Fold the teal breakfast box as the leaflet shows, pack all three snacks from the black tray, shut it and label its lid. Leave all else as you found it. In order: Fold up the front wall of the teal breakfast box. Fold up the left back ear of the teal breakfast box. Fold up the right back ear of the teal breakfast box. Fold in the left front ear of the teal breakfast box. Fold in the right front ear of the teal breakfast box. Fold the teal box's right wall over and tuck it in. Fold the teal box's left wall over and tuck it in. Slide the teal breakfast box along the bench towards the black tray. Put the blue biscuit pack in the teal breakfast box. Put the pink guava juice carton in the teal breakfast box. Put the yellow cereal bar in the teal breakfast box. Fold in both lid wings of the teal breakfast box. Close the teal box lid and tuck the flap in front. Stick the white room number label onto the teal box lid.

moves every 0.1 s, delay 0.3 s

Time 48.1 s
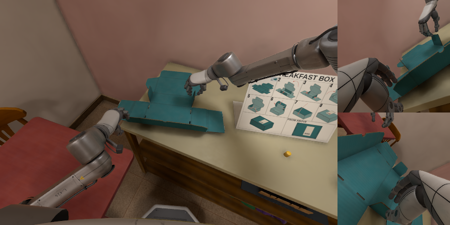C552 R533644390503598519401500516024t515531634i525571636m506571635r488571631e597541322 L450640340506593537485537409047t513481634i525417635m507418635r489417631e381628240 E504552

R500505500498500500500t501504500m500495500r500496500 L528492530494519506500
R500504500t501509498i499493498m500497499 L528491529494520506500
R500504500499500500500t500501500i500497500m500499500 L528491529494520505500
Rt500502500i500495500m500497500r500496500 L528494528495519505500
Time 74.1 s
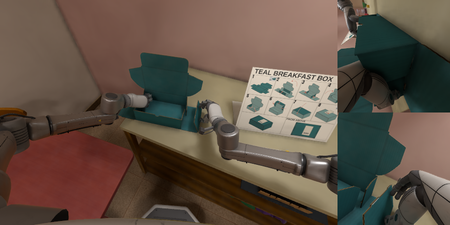C552 R539652367473582549514453587046t513519634i525582635m507582636r488583631e623607276 L464660396506555583401492513000t518455632i522442635m505442634r488443629e380597302 E504552

R469486508502491505500 Lt503472486
R488490503501494503500i500500499 Lt503472486
R514492496501497502500 Lt503472486
R534501492502500505500e521500469 Lt503472486
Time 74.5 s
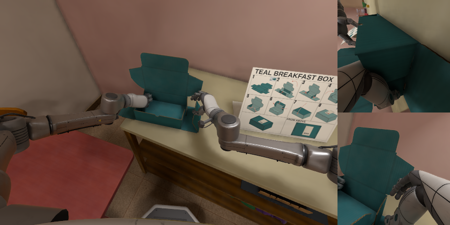C552 R528641369460578548505449586046t513519634i525582636m507582636r488583631e622604281 L464660396506555583401492513000t518455632i522442635m505442634r488443629e380597302 E504552

R542515490503502509500e517516452 Lt503472486
R532517492502502507500 Lt503472486
R514510496501501503500 Lt503472486
R501502500 Lt503472486
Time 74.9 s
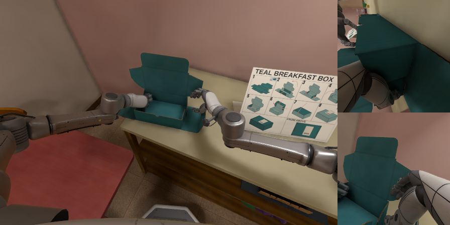C552 R529638369454575547502448585046t513519634i525582635m507582636r488583631e627603276 L465660396506555583401492513000t518455632i522442635m505442634r488443629e381597302 E504552

Lt503472486
Lt503472486
Lt503472486
Lt503472486
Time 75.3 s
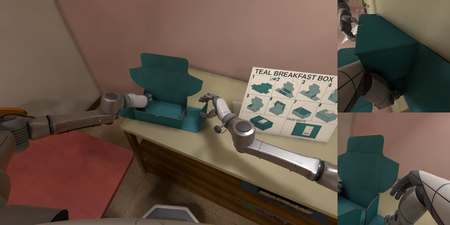C552 R539642366449570550508446584046t513519634i525582635m507582636r488583631e628608265 L464660396506555583401492513000t518455632i522442635m505442634r488443630e380597302 E504552

Lt503472486
Lt503472486
R499500501 Lt503472486
Lt503472486
Lt503472486
R498499500500500499500t500502500i500498500m500497499r500498500 Lt503472486
R498495500501498496500t501505500i500495500m500494499r500494500 Lt503472486
R498491501504495491500t501509501i500492501m500495500r500491500 Lt503472486
R497489500508491482500t501505500i500496500m500496500r500495500 Lt503472486
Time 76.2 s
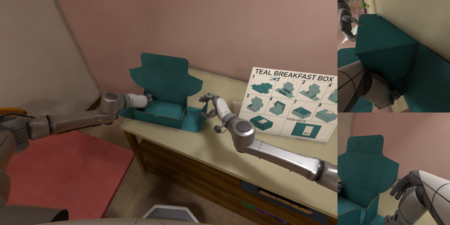C552 R539642367449570550508446584046t513519634i525582635m507582636r488583631e628608265 L464660396506555583401492513000t518455632i522442635m505442634r488443629e380597302 E504552

R496489499510488476500t501503500i500496500m500496500r500495500e510469522 Lt503472486
R496489498511487473500m499500500e510465523 Lt503472486
R497491496511487473500t501510498i499493499m500498500e508466521 Lt503472486
R498495493511487473500t500501500i500499500e507469517 Lt503472486
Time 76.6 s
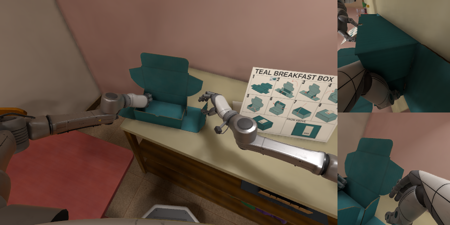C552 R539639367458575552489439579032t515527634i525575635m507576635r488575631e631603269 L464660396506555583401492513000t518455632i522442635m505442634r488443629e380597302 E504552

R499499491511487473500t500501500i500499500m501500500e505472515 Lt503472486
R499502491511487473500t500511497i499493498m500496499e503475514 Lt503472486
R499504491510487473500t500500501i500500501m500498500e501476515 Lt503472486
R498506490510486473500t500507498i500496499m500497499e499477515 Lt503472486
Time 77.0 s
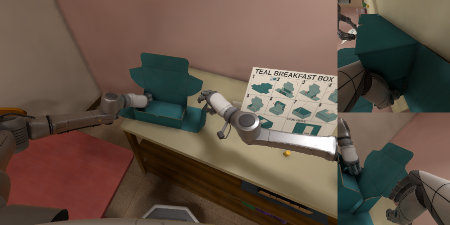C552 R539636364480578559450440562025t515531633i525571635m506573635r488572631e634588278 L464660396506555583401492513000t518455632i522442635m505442634r488443629e380597302 E504552

R498506491511486473500t499493502i501505501m500500501e497478516 Lt503472486
R499506491511487473500e496479516 Lt503472486
R499506492509489477500m500501501e496483514 Lt503472486
R499503496505494487500 Lt503472486
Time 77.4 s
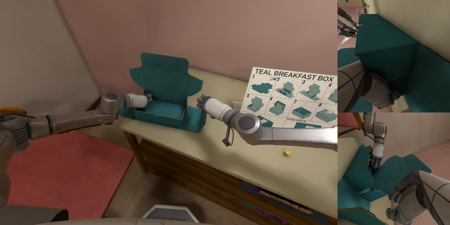C552 R540637361496573568421456543019t516534633i524569635m507571635r488572631e635578284 L464660396506555583401492513000t518455632i522442635m505442634r488443629e380597302 E504552

R499501499501498496500 Lt503472486
Lt503472486
Lt503472486
R501502500500500502500 L499511499t503472486
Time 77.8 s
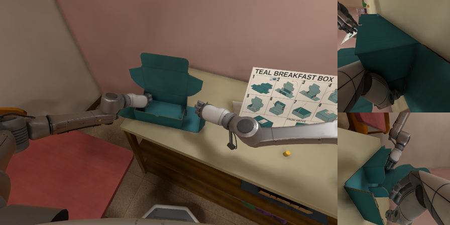C552 R541639358506562578406478525025t515530634i525572635m507572635r488572631e634572289 L464660396506555583401492513000t518455632i522442635m505442634r488443629e380597302 E504552

R509509499502500508500 Lt503472486
R514518498502499512500t500503500i500498500m500497500r500498500 L498512499t503472486
R507524499t501506500i500495500m500495500r500495500 Lt503472486
R497523501500500502500i500492500m500495500e494519498 Lt503472486
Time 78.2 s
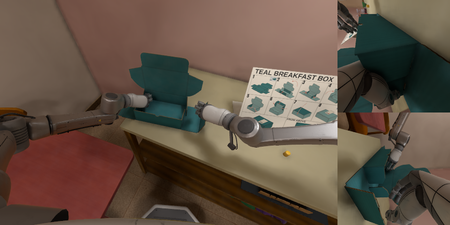C552 R541640358504562578406476524026t515530634i525572635m507572635r488572631e634572288 L465660396506555583401492513000t518455632i522442635m505442634r488443629e381597302 E504552

R492516502t501505500i500496500m500494500r500495500e492512505 Lt503472486
R494511501t501504500i500495500m500495500r500495500e495508503 L498512499t503472486
R496509501t500505498i499498499m500498499r500495500e496506502 Lt503472486
R498507501t500499500i499500500m500499500 Lt503472486
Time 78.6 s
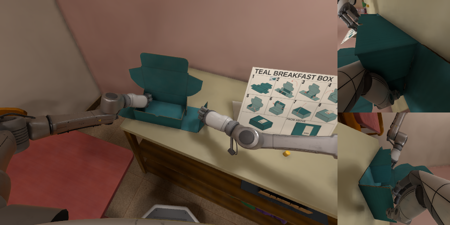C552 R543648358498561579408467523017t516534634i525567635m507568636r488568631e635583281 L464660396506555583401492513000t518455632i522442635m505442634r488443629e380597302 E504552

R498504501t500501500i500498500m500496500 Lt503472486
Rt500501501i501497501r500496500 Lt503472486
Rt500503501m500495500r500495500 Lt503472486
Rt501504500i500495500m500495500 Lt503472486
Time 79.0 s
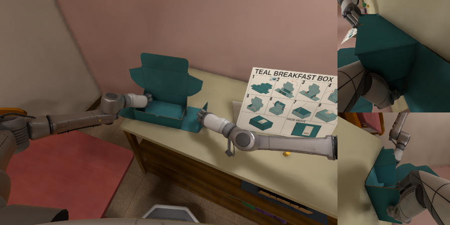C552 R542653358498561579409467523009t517538634i524564635m507564635r488563631e634586281 L464660396506555583401492513000t518455632i522442635m505442634r488443629e380597302 E504552

Rt501505500i500494500m500495500r500496500 Lt503472486
Rt500504499i499497499m500499499r500496500 Lt503472486
Rt502518493i498492496m499496497r500497499 Lt503472486
Rt504531485i497486492m499492495r500495498 Lt503472486
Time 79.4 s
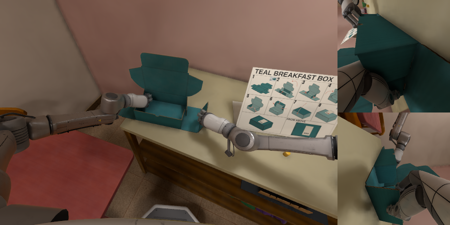C552 R542653358498561579408467523002t517540635i525559636m507558636r488558631e633586281 L464660396506555583401492513000t518455632i522442635m505442634r488443629e380597302 E504552

Rt505536482i497484492m499490495r501494497 Lt503472486
R498500500t504534483 Lt503472486
Rt504534483 Lt503472486
R495496501500500497500t504534483 Lt503472486
R486484504498500489500t504534483e492478526 Lt503472486
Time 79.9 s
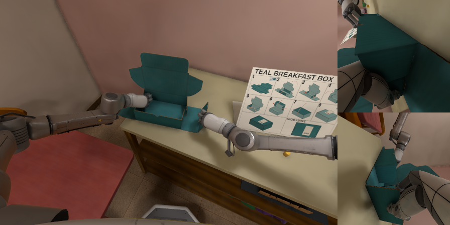C552 R542653358498561579408467523000t517542634i526555634m506556635r489557632e633586281 L464660396506555583401492513000t518455632i522442635m505442634r488443629e380597302 E504552

R478474506495500480500t504534483e481457549 Lt503472486
R471473508493501475500t504535482i495487493e468446562 Lt503472486
R467477509492501473500t504535482r500491496e453445565 Lt503472486
R464481509493500473500t504535482i497488494e441447562 Lt503472486
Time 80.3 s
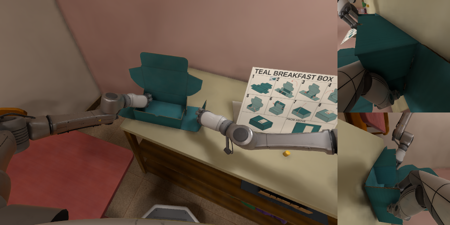C552 R539648359505562578405478523000t517542634i526554634m506557635r489558632e632582286 L464660396506555583401492513000t518455632i522442635m505442634r488443630e380597302 E504552

R462485509493500473500t504536482e428450557 Lt503472485
R461491509493501473500t504536482e419455549 Lt503472485
R461495509493501475500t504536482i500489495 Lt503472485
R464499508494501478500t504536481r499489495 Lt503472486
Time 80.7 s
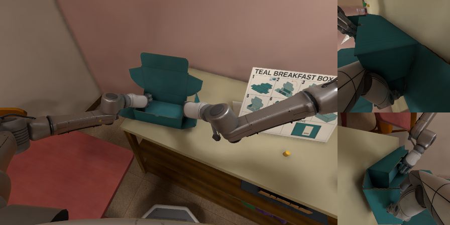C552 R527640362529563572404518523000t517541634i521554633m506557635r489560632e614560312 L464660396506556583401492512000t518455632i522442635m505443633r488443629e380598302 E504552

R472502506496500483500t502525490i499493497m500493496r500492497 Lt503472486
R484503503498500492500t500506498i499499499m500498499r500498499 Lt503472486
R494502501t500501500i499501500m500501500r501500500 Lt503472486
Rt500500499i499501500 Lt503472486
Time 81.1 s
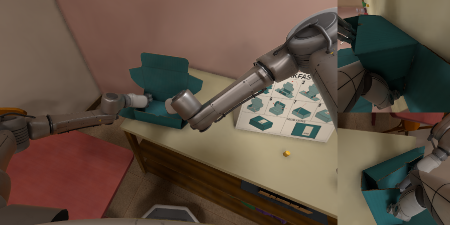C552 R514638365551555566417553520000t517540634i525553633m506557636r489561633e581543328 L465660396506556583401492512000t518455632i522442635m505442633r488443629e381597302 E504552

Rt500501499i499502500m500501499r500501500 Lt503472486
Rt500501499i499502500m500501499 Lt503472486
Rt500499499i500504500m500504500r500504499 Lt503472486
Rt499496499i501509501m500509500r500507499 Lt503472486
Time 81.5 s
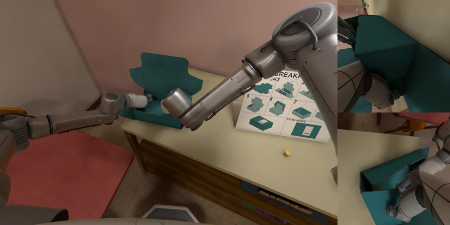C552 R511638366553554565420556520003t516537635i523554633m506558636r489563633e573542330 L464660396506556583401492512000t518455632i522442635m505442633r488443629e381597302 E504552

Rt499492500i501514502m500512500r500509499 Lt503472486
Rt498488500i501516502m500512500r500509499 Lt503472486
Rt498488500i501515501m500511500r499509499 Lt503472486
Rt498490500i501513500m500510500r499510499 Lt503472486
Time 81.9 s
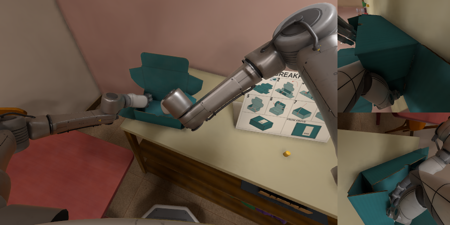C552 R511638365553554566419556520012t516534634i523561634m506565635r489568632e573542330 L465660396506556583401492512000t518455632i522442635m505442633r488443629e381597302 E504552

Rm500508500 Lt503472486
Lt503472486
Lt503472486
Lt503472486
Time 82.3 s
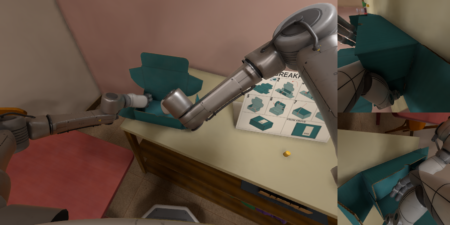C552 R511638366553554566419556520042t514521634i525579635m506579635r488580631e573542330 L465660396506556583401492512000t518455632i522442635m505442633r488443629e381597302 E504552

R503500500500500502500 Lt503472486
R515498497502500509500 Lt503472486
R527498494504500516500e555512486 Lt503472486
R533501493505500520500e567522478 Lt503472486
R532504493505500521500e568531471 Lt503472486
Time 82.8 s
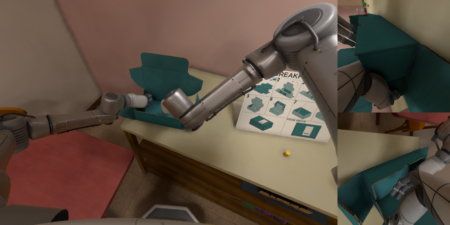C552 R512638365553554566419555520046t513519634i525582635m506582635r488582631e575542330 L465660396506556583401492512000t518455632i522442635m505442633r488443629e381597302 E504552

R526505494505500520500e560533468 Lt503472486
R518503495505500518500e548530469 Lt503472486
R507496498504500516500e533520476 Lt503472486
R497487502504500515500t500501500 Lt503472486
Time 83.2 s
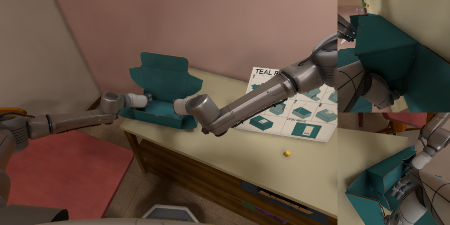C552 R523638363537562569407530523046t513519634i525582635m506582635r488582631e600551321 L464660396506556583401492512000t518455632i522442635m505443633r488443629e380597302 E504552

R491479503504500516500 Lt503472486
R492476503502502519500 Lt503472486
R505480503497508524500 Lt503472486
R518487502492513528500e530520466 Lt503472486
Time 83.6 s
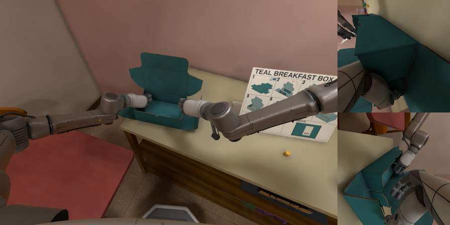C552 R526636362521565573403504524046t513519634i525582635m506582635r488582631e616560311 L464660396506556583401492513000t518455632i522442635m505443633r488443629e380597302 E504552

R524493502490515530500e530522462 Lt503472486
R524499502489515530500 Lt503472486
R521506504489515530500 Lt503472486
R518512505489516531500 Lt503472486
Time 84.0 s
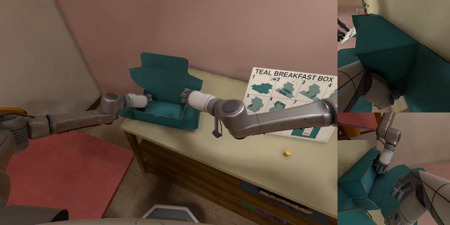C552 R527628363508570571408477533045t514520634i525582635m506582635r488582631e627566300 L464660396506556583401492513000t518455632i522442635m505443633r488443629e381597302 E504552

R515516505489516531500 Lt503472486
R514519505489515530500e499546465 Lt503472486
R513521506489515530500e494547465 Lt503472486
R512522505489516530500e489550463 Lt503472486
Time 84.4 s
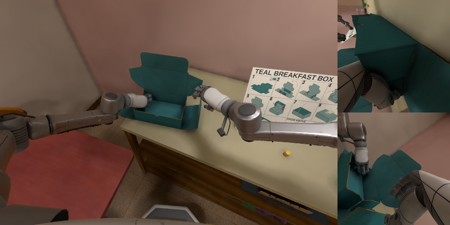C552 R536629363485581557440447560045t514520634i525582635m506582635r488582631e635580283 L464660396506556583401492513000t518455632i522442635m505443633r488443629e380597302 E504552

R513523504490516530500e484551462 Lt503472486
R511520503491514526500e482544465 Lt503472486
R506512502495508515500e487526480 Lt503472486
Re495510493 Lt503472486
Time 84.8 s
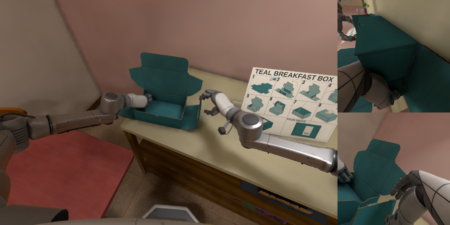C552 R541637365464579550477440577045t514520634i525582635m506582635r488582631e633600268 L464660396506556583401492513000t518455632i522442635m505443633r488443629e380597302 E504552

R498501501500501500500 Lt503472486
Lt503472486
Lt503472486
Lt503472486
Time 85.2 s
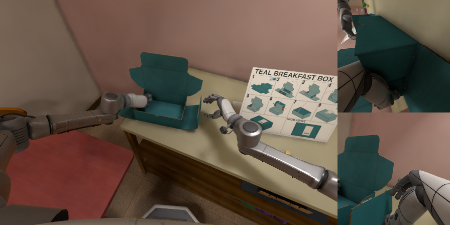C552 R544643366448570549507447584045t514520634i525582635m506582635r488582631e628612259 L464660396506556583401492513000t518455632i522442635m505443633r488443629e380597303 E504552

R499500500 Lt503472486
R501511501495512503500 Lt503472486
R503527502488528507500 Lt503472486
R499536501488525506500e473526502 Lt503472486
R493534501494512502500e477521500 Lt503472486
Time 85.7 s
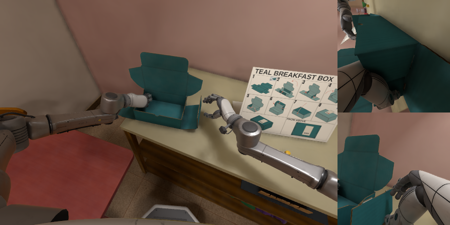C552 R544643366449570549508447584045t514520634i525582635m506582635r488582631e628612259 L464660396506556583401492513000t518455632i522442635m505443633r488443629e380597303 E504552

R488522503e482514503 Lt503472486
R484507504e486509507 Lt503472486
R481491505503493497500e497498511 Lt503472486
R478478505507483495500e509487514 Lt503472486
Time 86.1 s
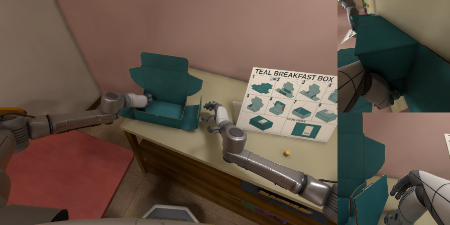C552 R545654366458573553536459584045t514520634i525582635m506582635r488582631e619621259 L464660396506556583401492513000t518455632i522442635m505443633r488443629e381597303 E504552

R478475506509477491500i501498501e513480518 Lt503472486
R479480506510477487500i501498501e512479521 Lt503472486
R479483505511477486500i500499500e509480522 Lt503472486
R479483505511477485500e506481522 Lt503472486
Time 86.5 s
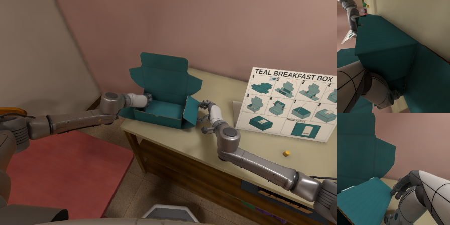C552 R537653368455572553526454585046t514520634i525583635m506582635r488582631e617621263 L464660396506556583401492513000t518455632i522442635m505443633r488444629e381597303 E504552

R473485506513474480500e501479529 Lt503472486
R465489508517469472500t500501500e496473540 Lt503472486
R468495506520466468500e493475539 Lt503472486
R478500503520465467500t500502500 Lt503472486
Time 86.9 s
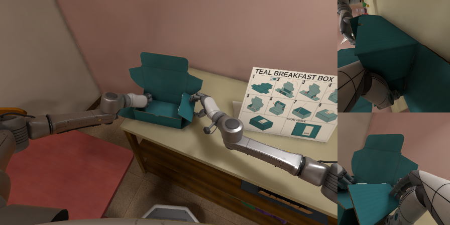C552 R528645370453574549487439578046t513519634i525581635m506582635r488582631e621612272 L464660396506556583401492513000t518455632i522442635m505443633r488444629e380597303 E504552

R489506500519466467500t500502500r500497500e492492517 Lt503472486
R495508499519466468500t501510499i500496500m500498500r500495500e492493516 Lt503472486
R497512501514477473500t501510499e495478524 Lt503472486
R497514505509494480500t501509499r500497500e496447542 Lt503472486
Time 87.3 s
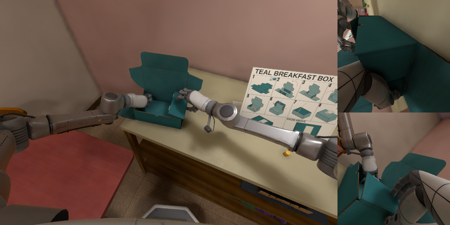C552 R517643372465578551429442540049t513516634i525582635m506582635r488582631e619602287 L464660396506556583401492513000t518455632i522442635m505443633r488443629e381597302 E504552

R496514505507502487500t500506499i500496499m500498499r500498500e491427551 Lt503472486
R500514505506504491500t500505499e482433546 Lt503472486
R505515506506504493500t500506499e481458530 Lt503472486
R507515504506502495500t500507499i500497500m500498500r500498500e489485513 Lt503472486
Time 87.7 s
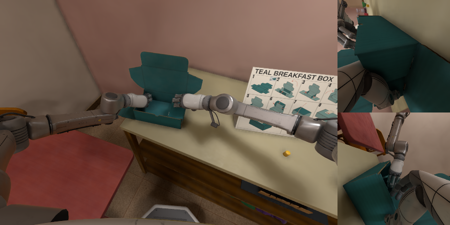C552 R515648373480578559404471505042t514522634i525580635m506580635r488577631e617590298 L464660396506556583401492513000t518455632i522442635m505443633r488443630e380597303 E504552

R506512502506501497500t499505500i500495500 Lt503472486
R505509502505500498500t500506499m500497500r500498500 Lt503472486
R504507502504500499500t500507499i499494499m500497500r500498500 Lt503472486
R504506501503500499500t500508499i499493499m500496500r500497500 Lt503472486
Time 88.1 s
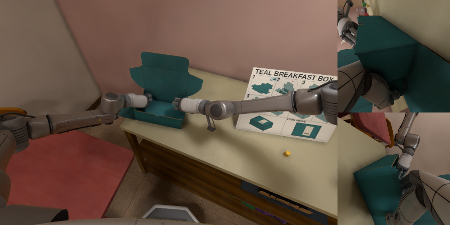C552 R517653375489574567402480507036t515525633i525578635m506579634r488576631e612571311 L465660396506556583401492513000t518455632i522442635m505442633r488443630e381597302 E504552

Rt500507499i499491499m500496500 Lt503472486
R503503501t500507498i500490498m500496499r500497500 Lt503472486
Rt500507498i500487498m500496500r500497500 Lt503472486
Rt500508497i499486497m500496499 Lt503472486
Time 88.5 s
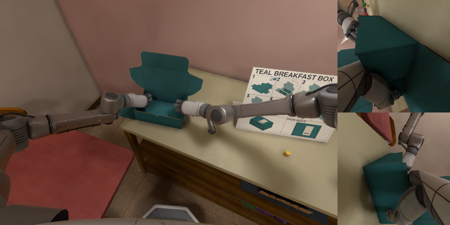C552 R519655376491569572402481506026t516534632i524577635m506575634r488573631e611574311 L464660396506556583401492512000t518455632i522442635m505442633r488443630e381597303 E504552

R500500501500500500500t500509497i499485497m500496499 L500501501500500500500t503472486
Rt500510497i499485497m500496499r500498500 Lt503472486
R500501500t500512497 Lt503472486
Rt500514496i499486497m500497500 Lt503471485
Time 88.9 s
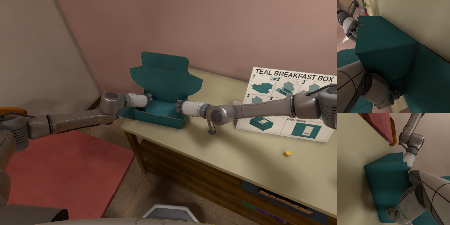C552 R520656376491568572402481505021t516536632i525576635m506572635r488569631e612574310 L464660396506556583401492513000t518455632i522442635m505442633r488443630e381597303 E504552

Rt501516495i498485496m500496499r500499500 Lt503472486
R501501498t501518494i498484496m500495499r500498500 Lt503472486
R502502497500500499500t501519493i498483495m500495498 Lt503472486
R503503497t501519493 Lt503472486
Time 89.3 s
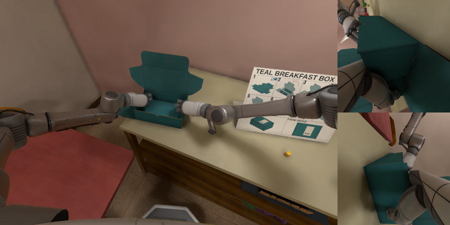C552 R520655375491568573402481505019t516536632i525573635m506570634r488567631e612574309 L465659396506557582401492513000t518455632i522442635m505442634r488443630e381594303 E504552

R503503497t501518493i498482495m500494498 Lt503472486
Rt501518494 Lt503472486
Rt500517494r500497499 Lt503472486
Rt500517494 Lt503472486
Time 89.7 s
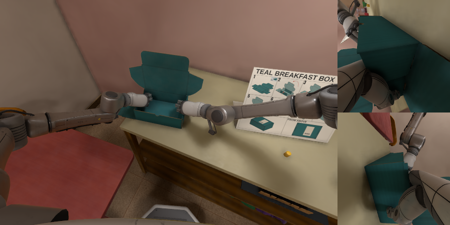C552 R520656375491568573402481505017t517537632i525573636m506569635r488566631e612574309 L465659396506557582401492513000t518455632i522442635m505442634r488443630e381595302 E504552

Rt500518494m500493498 Lt503472486
R502505499t500519493i499481494 Lt503472486
R503509501t500519492 Lt503472486
R503511501t500519492r500497499 Lt503472486
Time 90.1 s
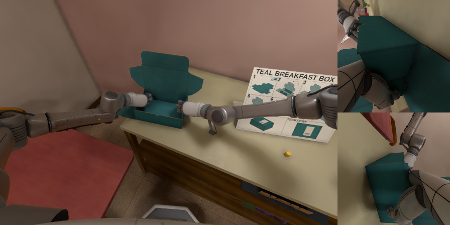C552 R520656375491568573402481505016t517538632i524572636m506569635r488566631e613574309 L465659396506557582401492513000t518455632i522442635m506442634r488443630e381595302 E504552

R503512501t501518493i498484495 Lt503472486
R502513500499500499500t501518493m500495498 Lt503472486
R502514500t501518493 Lt503472486
Rt501517493 Lt503472486
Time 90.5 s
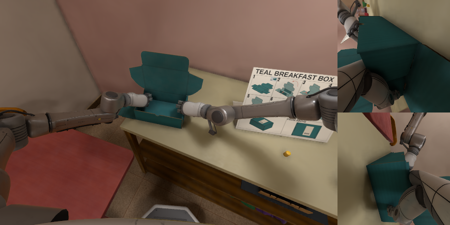C552 R521657376491568573402481505011t517540631i526569635m506567634r488565631e613575309 L465660396506556582401492513000t518455632i522442635m506442634r488443630e381595303 E504552

Rt501517493i498488496 Lt503472486
Rt501517493 Lt503472486
Rt501517493 Lt503472486
Rt501517493 Lt503472486
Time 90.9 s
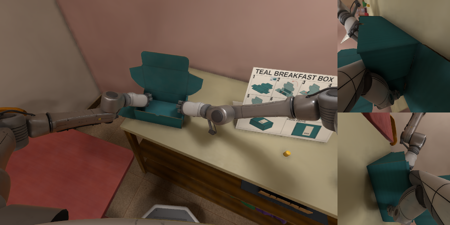C552 R521657376491569572402481506009t517540631i525566634m506566634r488565630e612576310 L465660397506556582401492513000t518455632i522442635m506442634r488443630e381595304 E504552

R502508500t501517494 Lt503472486
R502505500t501517494 Lt503472486
R502507500t501519493i498487496m500495499 Lt503472486
R501509500t501519493i498486496 Lt503472486
R501511500t501519493 Lt503472486
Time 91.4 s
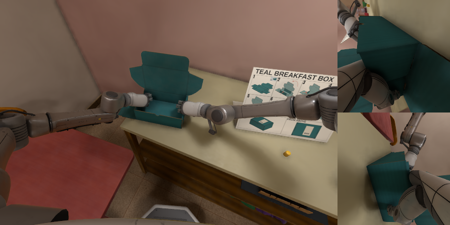C552 R521657376492570571402482506009t517541631i525566634m506566634r488565630e612575310 L465660397506557582401492513000t518455632i522442635m506442634r488443630e381595304 E504552

R502512501t501519492m500495498 L499501499t502479491i499514494m500505498
R502513501t501519492 L497499499504500499500t500494498i500504499m500501500r500501500
Rt501519492 L494497498506500498500t500501500i500499500m500499500r500499500
Rt501519493 L494495498
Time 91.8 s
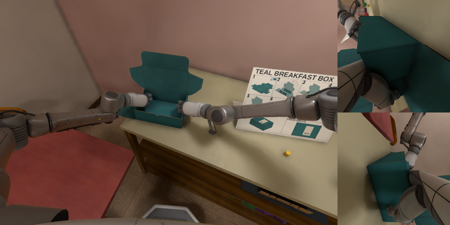C552 R521657376492570571402482506008t517541632i524565635m506565634r488565630e612576309 L465660396506556582401492513000t518455632i522442635m506442634r488443630e381595304 E504552

R502512500t501518493 L497492498501500500500t500500499i500500499m500500499r500499499
Rt501518493 L499484494496501501500t500500499i500499499m500500499
Rt501518493 L499474488492501502500t500502499i499497500m500497499r500498499
Rt501519493i499488496m500495499 L497463483487500503500t499507500i500492500m500492500r500493500
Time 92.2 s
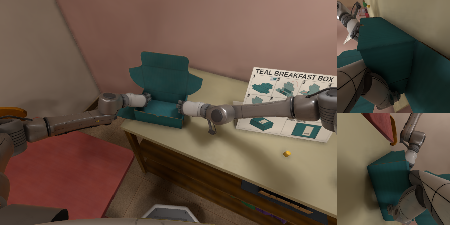C552 R521658376491570571402482507005t517542631i524563634m506564633r488564630e613576309 L463658396506554584401493512002t517458633i522440635m506440634r488441630e380598300 E504552

Rt501519493 L491459483483497501500t498513501i501489501m500488501r500487501
Rt501520493 L475471492482489490500t498514502i502487501m501487502r500487502
Rt501520492 L462487501482480479500t498513501i502487500m501488501r500486501
Rt501519492 L454496507482475474500t498510501i501490500m501490501r500489501
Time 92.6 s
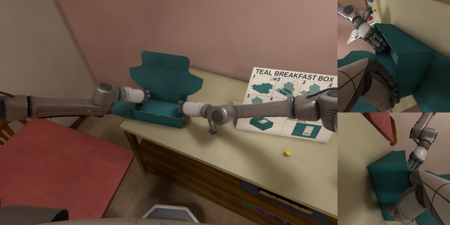C552 R521658376491570571402481506004t517542631i524562634m506563633r488564630e613576309 L462648391505563577401491514007t517461632i522437635m506437633r488438629e375576308 E504552

Rt501519492 L452498511483474473500i501494500
R501513500t501519492 L451502513484474473500m500497500
R501515500502500498500t501520492e493507502 L452507514484474473500
R501517500502501497500t501520492 L456516515484474473500t500501500i500499500
